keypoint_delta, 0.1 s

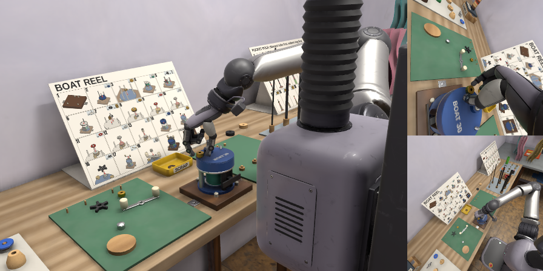R -25 319 747, 1 100 -1, -99 1 12, 13, tips 13 21 104, 13 58 105, 5 37 61, -8 34 55. Base. Camera 429, -2 35 94, 100 5 0

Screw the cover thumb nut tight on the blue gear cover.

R500500499492500517504499487t500501500i500500500m500500500r500500500 B500500500
